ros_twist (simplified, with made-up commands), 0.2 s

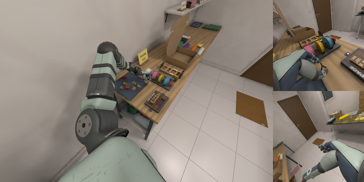R 459 -226 385, 68 65 -33, 61 -76 -24, 81, tips 13 -10 103, 18 89 104, 3 90 105, -11 90 102. L 532 409 66, 2 -55 -83, -100 -5 1, 14, tips 13 -21 104, 13 -58 105, 5 -37 54, -8 -34 49. Base. Head 49 51. Camera 102 58 622, 40 47 -78, 76 -65 0

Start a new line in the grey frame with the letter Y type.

right_twist: {linear: {x: 0.002, y: 0.001, z: -0.001}, angular: {x: 0.00, y: 0.00, z: 0.00}}
right_gripper: {position: 0.081}
right_thumb: {thumb_x: 0.000, thumb_y: 0.000, thumb_z: 0.000}
right_index: {index_x: 0.000, index_y: 0.000, index_z: 0.000}
right_middle: {middle_x: 0.000, middle_y: 0.000, middle_z: 0.000}
right_ring: {ring_x: 0.000, ring_y: 0.000, ring_z: 0.000}
left_twist: {linear: {x: -0.020, y: -0.155, z: 0.001}, angular: {x: 0.01, y: 0.01, z: -1.20}}
left_gripper: {position: 0.000}
left_thumb: {thumb_x: 0.000, thumb_y: 0.000, thumb_z: 0.000}
left_index: {index_x: 0.000, index_y: 0.000, index_z: 0.000}
left_middle: {middle_x: 0.000, middle_y: -0.005, middle_z: -0.007}
left_ring: {ring_x: 0.000, ring_y: -0.005, ring_z: -0.008}
cmd_vel: {linear: {x: 0.000, y: 0.000}, angular: {z: 0.00}}
head: {pan: 0.00, tilt: 0.00}
